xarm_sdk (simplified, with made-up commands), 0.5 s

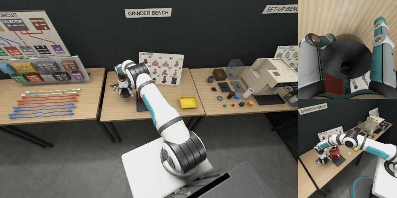R 748 52 111, -1 0 -100, 64 -77 -1, 105, tips 0 -63 147, 97 -31 142, 35 47 147, -35 48 147, -93 -30 144. Base. Camera 11 158 1007, 52 -24 -82, -41 -91 0
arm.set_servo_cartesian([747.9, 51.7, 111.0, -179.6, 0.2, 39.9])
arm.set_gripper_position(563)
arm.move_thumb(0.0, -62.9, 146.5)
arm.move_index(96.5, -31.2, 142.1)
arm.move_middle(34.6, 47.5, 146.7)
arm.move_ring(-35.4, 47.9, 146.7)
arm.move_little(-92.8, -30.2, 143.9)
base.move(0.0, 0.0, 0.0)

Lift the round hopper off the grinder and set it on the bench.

arm.set_servo_cartesian([748.2, 50.6, 112.1, -179.6, 0.1, 40.0])
arm.set_gripper_position(484)
arm.move_thumb(0.0, -37.9, 142.7)
arm.move_index(96.2, -31.1, 142.3)
arm.move_middle(20.9, 28.5, 143.3)
arm.move_ring(-22.1, 27.3, 143.5)
arm.move_little(-92.5, -30.2, 144.1)
base.move(0.1, 0.1, 0.0)
